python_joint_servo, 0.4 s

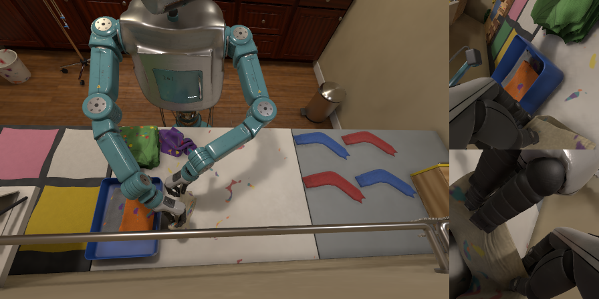R joints 85 3 -90 36 109 -36 -76, 695 9 104, 49 1 -87, 7 100 5, 0, tips 16 36 124, 21 53 126, 5 48 126. L joints 82 20 -84 76 79 -50 -35, 582 11 103, 29 8 -95, -12 99 5, 0, tips 14 -34 125, 21 -48 125, 5 -49 127. Torso joints 298. Base. Camera 792 114 905, -44 9 -89, 4 100 9
right.servo_j([1.483, 0.050, -1.565, 0.628, 1.905, -0.633, -1.335])
right.gripper.move(0.000)
right.move_thumb(0.016, 0.036, 0.124)
right.move_index(0.021, 0.053, 0.126)
right.move_middle(0.005, 0.048, 0.126)
left.servo_j([1.432, 0.344, -1.470, 1.332, 1.381, -0.865, -0.604])
left.gripper.move(0.000)
left.move_thumb(0.014, -0.034, 0.125)
left.move_index(0.021, -0.048, 0.125)
left.move_middle(0.005, -0.049, 0.127)
torso.move(0.298)
base.move(0.000, 0.000, 0.000)

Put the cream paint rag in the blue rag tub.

right.servo_j([1.483, 0.049, -1.565, 0.627, 1.905, -0.633, -1.333])
right.move_thumb(0.019, 0.070, 0.107)
right.move_index(0.019, 0.029, 0.114)
right.move_middle(0.006, 0.036, 0.118)
left.servo_j([1.432, 0.346, -1.471, 1.338, 1.378, -0.865, -0.599])
left.move_thumb(0.019, -0.071, 0.107)
left.move_index(0.018, -0.025, 0.113)
left.move_middle(0.005, -0.035, 0.118)
base.move(0.002, -0.019, 0.000)
